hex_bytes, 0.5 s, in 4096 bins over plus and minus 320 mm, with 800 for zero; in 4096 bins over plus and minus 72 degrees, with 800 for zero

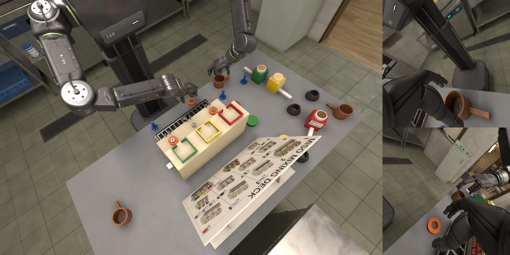R -82 690 539, -1 100 0, 68 1 73, 54, tips 13 6 105, 20 73 105, 5 73 105, -8 34 55, -18 33 50. L 73 677 664, 0 100 -1, 99 0 -11, 77, tips 12 5 105, 20 -84 106, 6 -84 105, -8 -34 56, -18 -33 50. Base. Camera 750, -9 88 47, 99 10 0

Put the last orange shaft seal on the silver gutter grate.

80B82080A8048047F25108008008008008008008008008008008008008008008008017FD7FE8008008000D1800800800800800800800800800800800800800800800800800800
